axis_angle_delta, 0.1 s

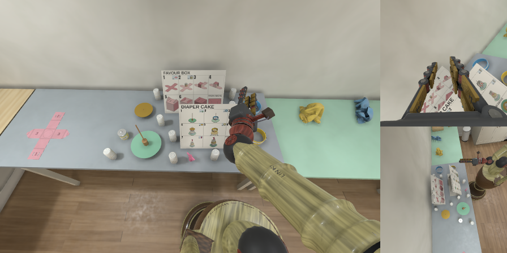R 508 142 1335, 98 -1 -22, -15 -76 -64, 31. Base. Camera 37 215 1782, 50 17 -85, 33 -94 0

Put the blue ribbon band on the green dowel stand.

position: 2.5 -3.4 1.0; rotation: 0.78 0.12 -0.62 9.7; gripper: 3.1
